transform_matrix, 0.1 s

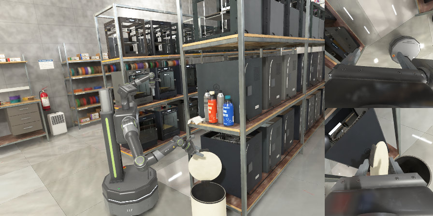R 597 -408 609, 78 21 -59, 4 -95 -30, 60. L 319 485 959, 0 0 -100, 0 -100 0, 110. Camera 274 -1780 1250, 5 98 -20, 99 -8 -10
right matrix: 0.625 0.035 0.780 0.597 -0.210 -0.955 0.211 -0.408 0.752 -0.296 -0.589 0.609; gripper: 0.060
left matrix: 1.000 0.001 0.001 0.319 0.001 -1.000 0.000 0.485 0.001 0.000 -1.000 0.959; gripper: 0.110

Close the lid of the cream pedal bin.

right matrix: 0.588 -0.031 0.809 0.592 -0.322 -0.926 0.198 -0.447 0.742 -0.376 -0.554 0.599
left matrix: 1.000 0.001 0.002 0.319 0.001 -1.000 0.000 0.485 0.002 0.000 -1.000 0.959
